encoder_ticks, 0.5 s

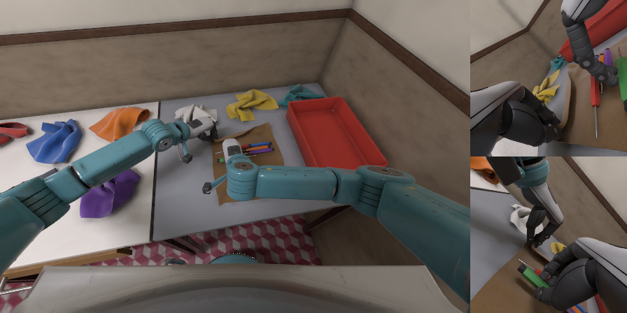R joints 54 16 -87 107 -7 -86 81, 464 14 44, 29 0 -96, 95 14 29, 10, tips 16 35 124, 21 60 125, 4 61 125. L joints 47 34 -61 90 42 -29 9, 565 83 31, 26 -23 -94, -70 63 -35, 0, tips 16 -40 125, 23 -53 126, 4 -49 126. Torso joints 293. Base. Head 0 57. Camera 143 0 554, 54 0 -84, 0 -100 0
2659,2228,1060,3267,1971,1069,2966,10,16,35,124,21,60,125,4,61,125,2582,2438,1358,3075,2526,1717,2152,0,16,-40,125,23,-53,126,4,-49,126,293,0,0,2048,2048,2700

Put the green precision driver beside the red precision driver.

2657,2231,1055,3263,1952,1081,2973,0,16,40,123,21,57,124,4,59,124,2582,2438,1358,3075,2526,1717,2152,0,16,-55,120,20,-40,121,5,-44,124,293,0,0,2048,2048,2699
